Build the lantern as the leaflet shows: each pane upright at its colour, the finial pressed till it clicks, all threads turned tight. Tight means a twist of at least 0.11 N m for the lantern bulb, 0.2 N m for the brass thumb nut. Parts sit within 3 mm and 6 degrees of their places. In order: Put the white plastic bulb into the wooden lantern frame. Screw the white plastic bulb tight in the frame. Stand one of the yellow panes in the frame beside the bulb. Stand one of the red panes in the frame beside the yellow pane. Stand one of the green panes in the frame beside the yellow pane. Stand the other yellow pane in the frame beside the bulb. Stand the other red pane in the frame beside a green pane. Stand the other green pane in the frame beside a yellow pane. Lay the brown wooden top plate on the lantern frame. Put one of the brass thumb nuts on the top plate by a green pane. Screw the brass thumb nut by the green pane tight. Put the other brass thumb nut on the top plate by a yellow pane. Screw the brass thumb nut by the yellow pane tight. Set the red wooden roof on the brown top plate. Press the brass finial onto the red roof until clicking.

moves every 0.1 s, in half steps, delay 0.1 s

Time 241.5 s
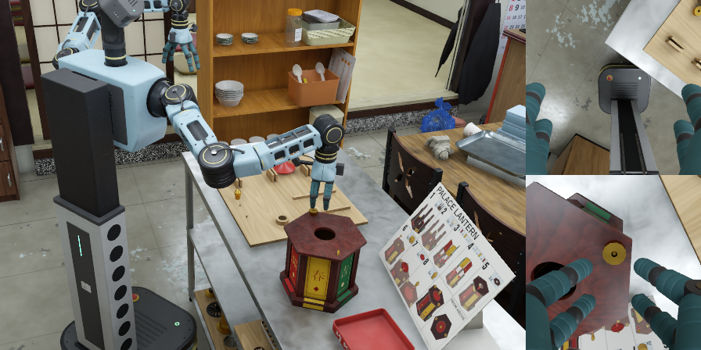C531 R547722583500600500522500597034t519475631i519525631m481525631r481475631e475686564 L429686746500600500582500443112t519566631i519434631m481434631r481566631e354643752

R496500500e512534505 L496542498e502544500
Re512528503 L496536498e502538500
Re510522503 L496528500e502530500
L496520500e502520500
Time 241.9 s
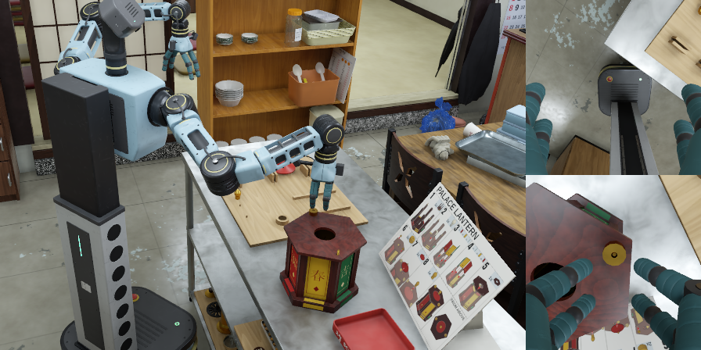C531 R547722583500600500522500597034t519475631i519525631m481525631r481475631e477692565 L429694746500600500582500443112t519566631i519434631m481434631r481566631e354650753

hold
hold
hold
R498496500
R496478502500498500500e504488500
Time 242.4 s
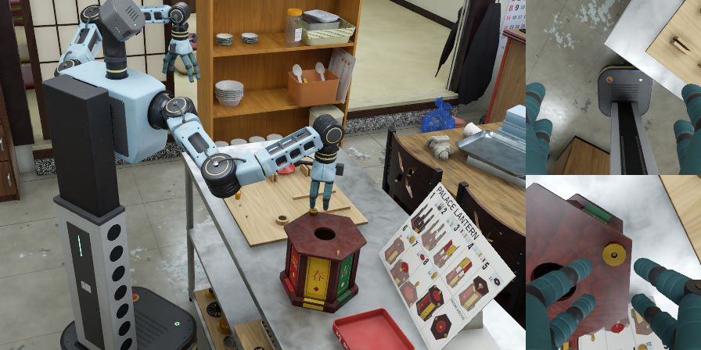C531 R547722583500600500522500597034t519475631i519525631m481525631r481475631e477694565 L429695746500600500582500443112t519566631i519434631m481434631r481566631e354653753

R493462510500492500500t500499500i500501500m500502500r500498500e506472498
R480462545500468500500e502460494
R467472586500440500500e498452492
R454486619500418502500t500499500i500501500e498438492
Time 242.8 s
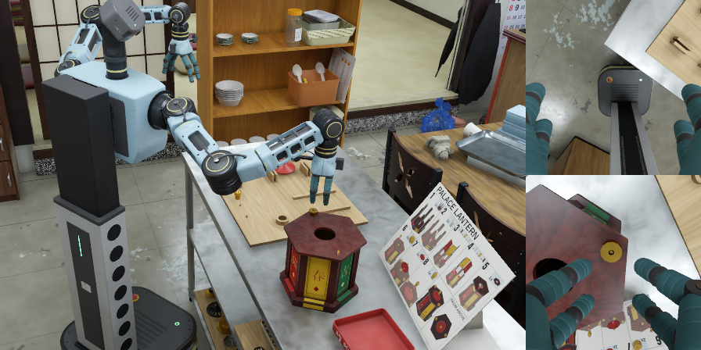C531 R546718585500600499517500599035t519474631i519526631m481526631r481474631e478691564 L429695746500600500582500443112t519566631i519434631m481434631r481566631e354653753

R447494635500406502500e504430498 Le504500500
R446498643502402502500e512428507
R444500645502400502500e529450518
R444502645502400502500
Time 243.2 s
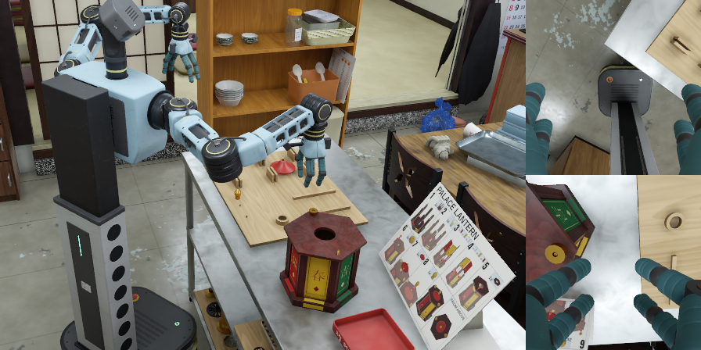C531 R539716606501600498468502595037t519473631i519526631m481527631r481473631e478680564 L429696747500600500582500443112t519566631i519434631m481434631r481566631e354653753

R444502645502400502500
R444500643502400502500
R444500645502398502500
R444498645502398502500
